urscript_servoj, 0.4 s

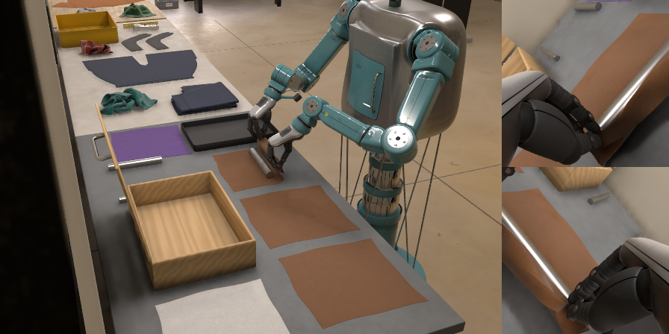R joints 30 22 -42 113 12 -84 35, 469 -99 920, 2 0 -100, 98 22 2, 0, tips 15 37 125, 22 50 126, 5 49 126. L joints 42 29 -60 109 17 -77 52, 475 94 906, 2 0 -100, -98 20 -2, 0, tips 15 -42 123, 21 -54 125, 4 -50 123. Torso joints 372. Base. Camera 1080 1492 1736, -30 -82 -48, -94 34 0
servoj([0.5199, 0.3753, -0.7347, 1.9640, 0.2177, -1.4582, 0.6194]) # right
rq_move(255) # right
set_thumb([0.015, 0.037, 0.125]) # right
set_index([0.022, 0.050, 0.126]) # right
set_middle([0.005, 0.049, 0.126]) # right
servoj([0.7296, 0.5119, -1.0390, 1.9103, 0.3049, -1.3518, 0.9011]) # left
rq_move(255) # left
set_thumb([0.015, -0.042, 0.123]) # left
set_index([0.021, -0.054, 0.125]) # left
set_middle([0.004, -0.050, 0.123]) # left
set_torso([0.372])
set_base([0.000, 0.000, 0.0000])

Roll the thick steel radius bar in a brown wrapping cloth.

servoj([0.5651, 0.3514, -0.7246, 1.8667, 0.2402, -1.4129, 0.5880]) # right
set_thumb([0.020, 0.075, 0.105]) # right
set_index([0.018, 0.025, 0.111]) # right
set_middle([0.005, 0.036, 0.118]) # right
servoj([0.7549, 0.4897, -1.0295, 1.8354, 0.3253, -1.3138, 0.8696]) # left
set_thumb([0.019, -0.072, 0.107]) # left
set_index([0.020, -0.032, 0.114]) # left
set_middle([0.004, -0.044, 0.120]) # left
